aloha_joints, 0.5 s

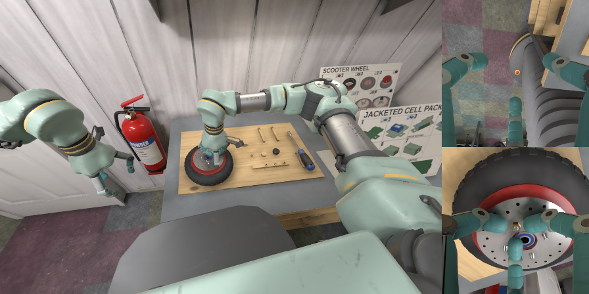R joints 87 25 -94 106 -126 103 114, 462 -75 76, 0 0 -100, -43 90 0, 21, tips 0 -19 132, 16 9 132, -16 9 132. L joints 98 54 -94 127 -120 108 -19, 393 241 149, 1 0 -100, 54 -84 0, 70, tips 0 43 147, 37 -21 147, -37 -21 147. Torso joints 393. Base. Head -13 49. Camera 102 -16 564, 63 -14 -76, -22 -98 0
[1.714, 0.950, -1.644, 2.220, -2.090, 1.885, -0.336, 0.49, 0.000, 0.043, 0.147, 0.037, -0.021, 0.147, -0.037, -0.021, 0.147, 1.526, 0.439, -1.649, 1.849, -2.202, 1.790, 1.987, 0.15, 0.000, -0.019, 0.132, 0.016, 0.009, 0.132, -0.016, 0.009, 0.132, 0.393, 0.000, 0.000, 0.000, -0.220, 0.861]

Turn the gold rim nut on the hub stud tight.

[1.714, 0.950, -1.644, 2.220, -2.090, 1.884, -0.336, 0.49, 0.000, 0.043, 0.147, 0.037, -0.021, 0.147, -0.037, -0.021, 0.147, 1.525, 0.439, -1.650, 1.848, -2.203, 1.789, 1.987, 0.08, 0.000, -0.014, 0.132, 0.012, 0.007, 0.132, -0.012, 0.007, 0.132, 0.393, 0.000, 0.000, 0.000, -0.220, 0.861]
